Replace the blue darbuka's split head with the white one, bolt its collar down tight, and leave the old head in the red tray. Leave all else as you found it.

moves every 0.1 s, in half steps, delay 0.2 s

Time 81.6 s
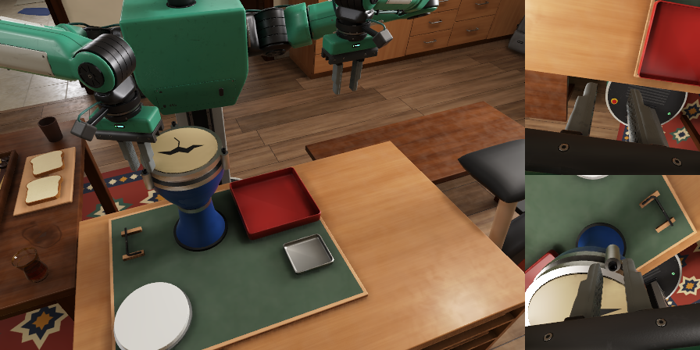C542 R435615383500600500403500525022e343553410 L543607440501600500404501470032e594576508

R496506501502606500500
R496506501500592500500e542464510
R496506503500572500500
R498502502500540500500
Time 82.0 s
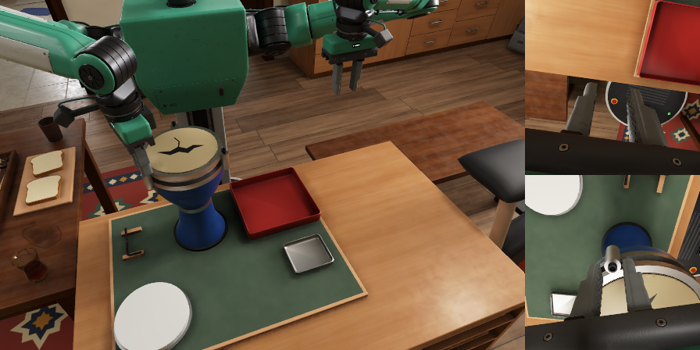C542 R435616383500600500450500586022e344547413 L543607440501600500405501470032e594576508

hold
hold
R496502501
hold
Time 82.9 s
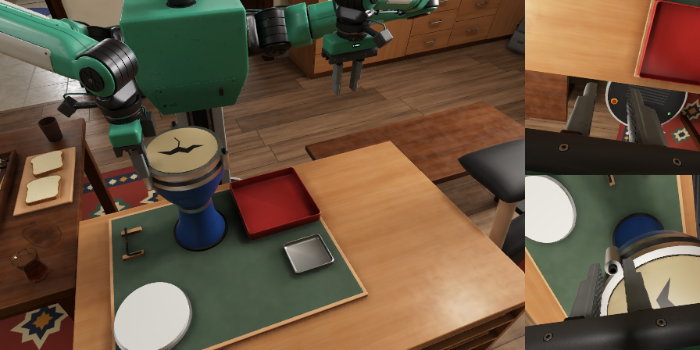C542 R435617383500600500481500598022e346544415 L543607440501600500405501470032e594576508

hold
R496500501500500500500
hold
R496500501500494500500
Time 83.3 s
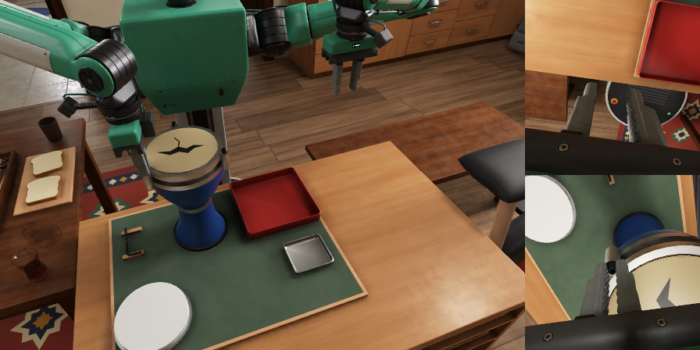C542 R435617383501600500481500598009e346544415 L543607440501600500405501470032e594576508

R496500501500472500500
R496500501500446500500
R496500501498416498500
R496500501498396498500e519522477
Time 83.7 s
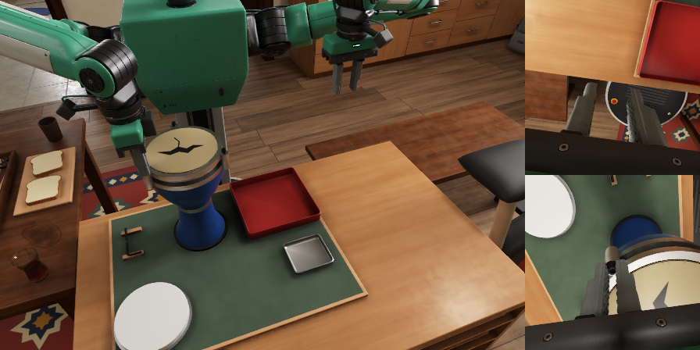C542 R435617383500600500468500595009e345545415 L543607440500600500405501470032e594576508

R496500501500390500500
R496500501500388500500
R496500501500386498500e521524477
R496502503498386498500
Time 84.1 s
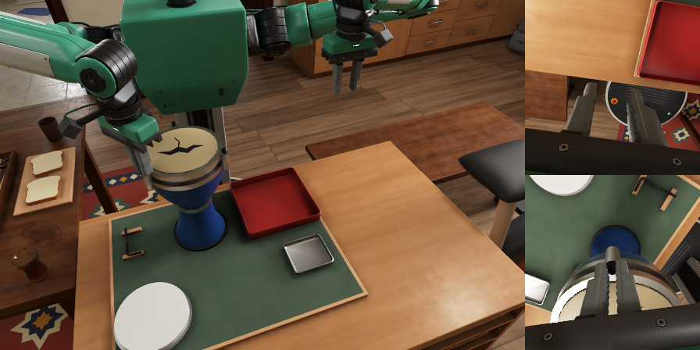C542 R435617383500600500418500557009e343551411 L543607440501600500405501470032e594576508

R496502503498386498500
R496502503500386500500
R496502503500388500500e527518480
R494502503500388500500
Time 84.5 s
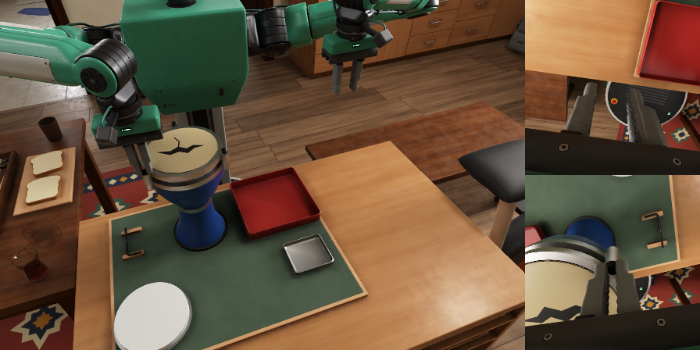C542 R435617383500600500403500477008e342558408 L543607440500600500405501470032e594576508

R494502503500386500500
R496502503500386500500e528518482
R496502501500386498500
R496502503500386498500
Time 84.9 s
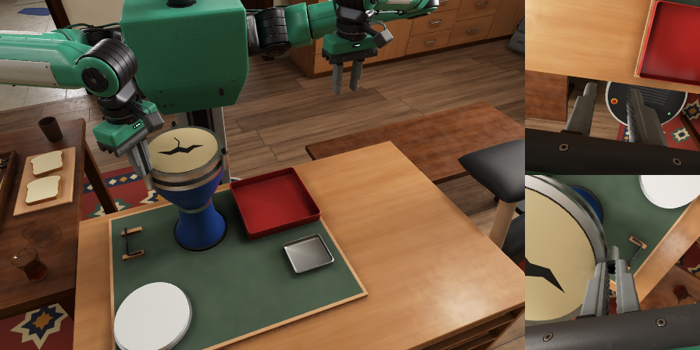C542 R435617383499600500460500408008e341564405 L543607440500600500405500470032e594576508

R496502503500386500500e530514482
R496502503500386500500
R496502503500386500500
R496502503500386500500e532514483
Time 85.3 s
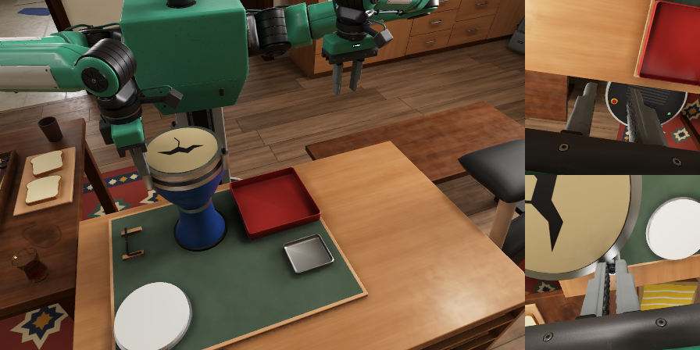C542 R435617383500600500541500409008e341569403 L543607440501600500404501470032e594576508

R496502503500388500500
R496502503500388500500
R497502505500386500500e530510486
R497504505500386500500
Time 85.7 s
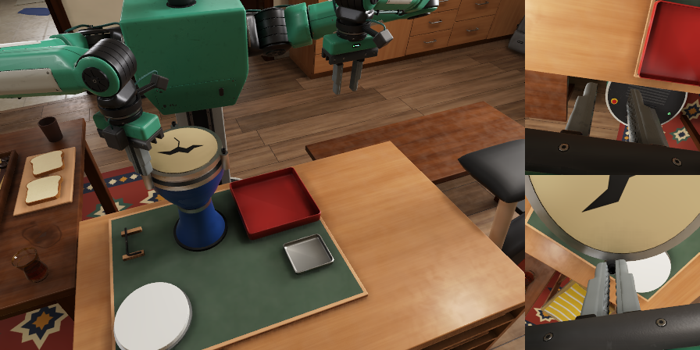C542 R435617383499600500591500459008e341574402 L543607440500600500405501470032e594576508

R497504505500386500500
R497504505500390500500e532512485
R496504503500404500500
R496504503500426500510
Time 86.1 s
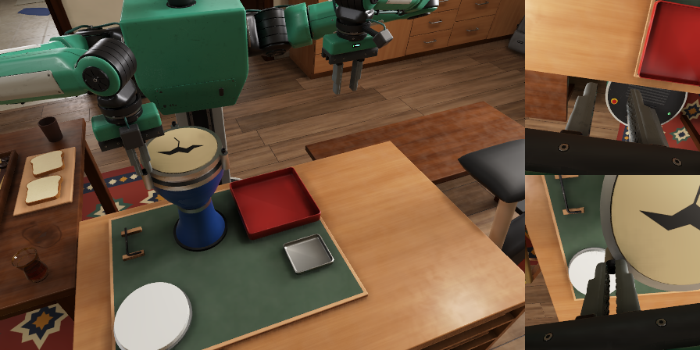C542 R435617383500600499587501549008e341578400 L543607440500600500405501470032e594576508

R496504503500458500500
hold
hold
hold
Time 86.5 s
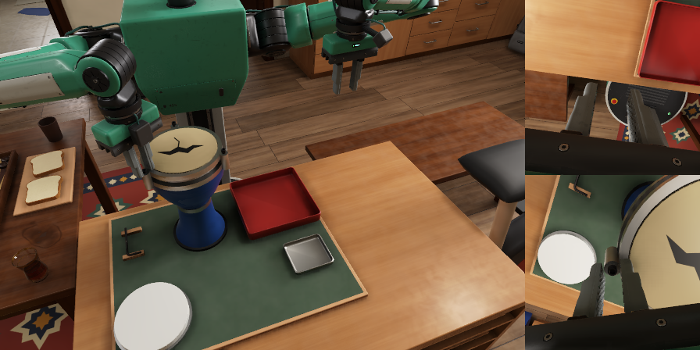C542 R435618383500600500558500581018e341581400 L543607440501600500405501470032e594576508

hold
R496500503500528500500
R496500503500560500500
R498502500500586500500e528474496
R498502500500602500500
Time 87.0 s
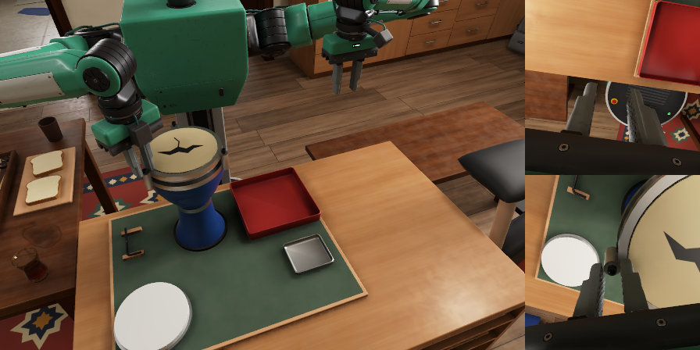C542 R435617383500600500568501573018e341581400 L543607440501600500405501470032e594576508

R496500501500612500500
R496502503502614498500e526472498
R496500501502614498500
R496500501500614500500
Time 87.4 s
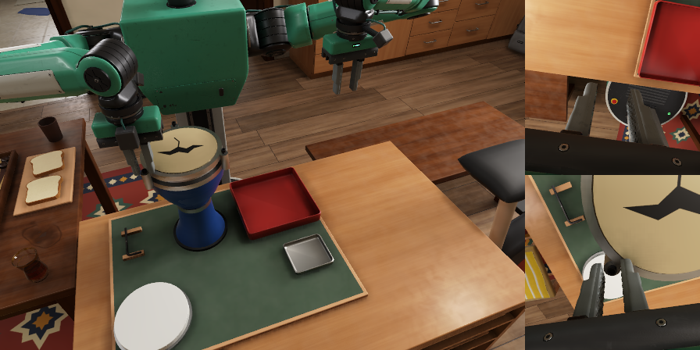C542 R435618383499600500600501507018e341577400 L543607440500600500405501470032e594576508

R496502501500614500500
R498502502500612500500e530468500
R496502503500614500500
R496500501500614500500
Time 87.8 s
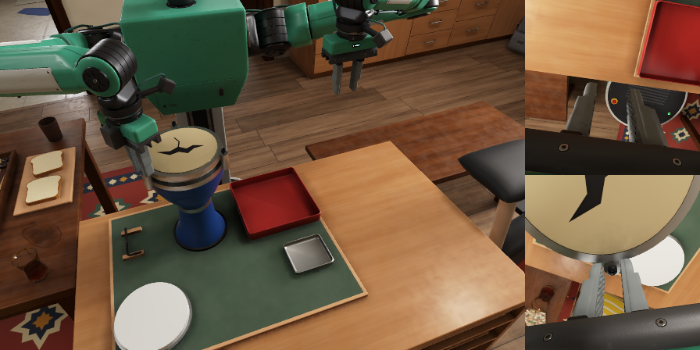C542 R435618383499600500572500431018e341573402 L543607440501600500405501470032e594576508

R496500501502614500500e530470500
R498500500500612500500
R498500502500612500500
R498502502500614498500e531464504
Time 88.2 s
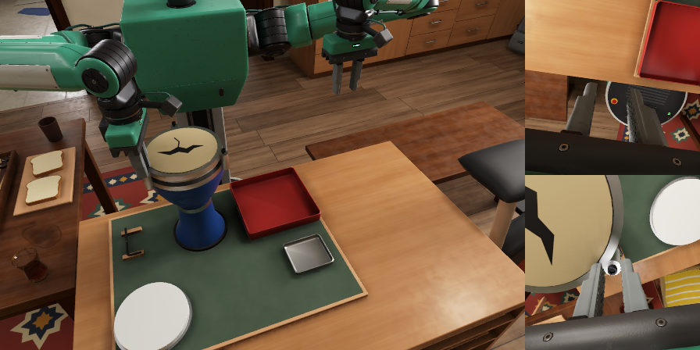C542 R435618383499600501508501400018e341568404 L543607440500600500405501470032e594576508

R496502501500614500500
R496500501500614500500
R496500501500614500500
R496500501500614500500e533464505
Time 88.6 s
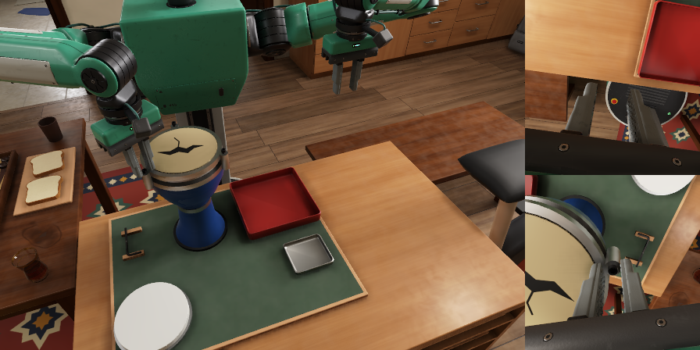C542 R435617383500600501432500427018e341562406 L543607440501600500404501470032e594576508

R496502501502612500500
R498502500500612500500e538458509
R496502503500614500500
R496500503500614500500
